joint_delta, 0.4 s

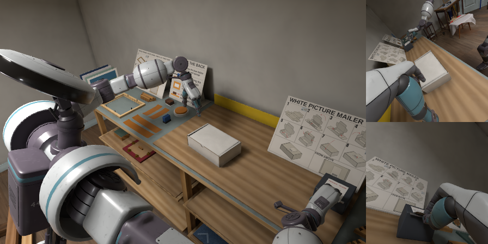R joints 67 81 -75 103 -44 -38 140, 756 -559 96, 76 0 -65, 63 -25 73, 0, tips 22 51 152, 25 69 155, 9 54 83. L joints 96 42 -66 79 102 -84 -60, 782 209 174, 1 10 -99, 6 99 11, 68, tips 21 2 153, 21 -118 155, 9 -55 93. Torso joints 485. Base. Camera -41 -705 938, 52 64 -57, 73 -68 -9

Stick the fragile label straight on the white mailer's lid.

R531506506508603539406500t500508497i502487495m500501496 L500500500500500500500499t500500500i500500500m500500500 B500500500
